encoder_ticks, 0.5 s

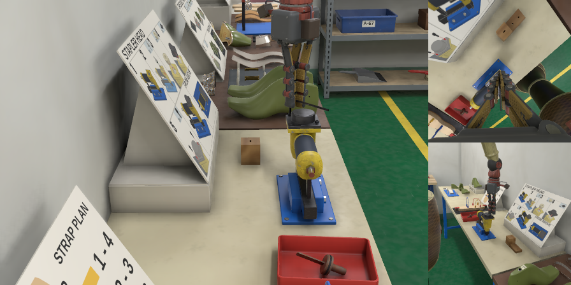R joints -8 16 41 98 1 24 -130, 516 71 990, 1 0 -100, -67 -74 -1, 3. Torso joints 395. Base. Camera 583 1171 1355, 8 -92 -39, -100 -7 -3
1956,2229,2516,3166,2054,2318,565,3,395,0,0,2048

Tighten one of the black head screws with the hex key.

1956,2234,2513,3160,2053,2321,1355,0,395,0,0,2048
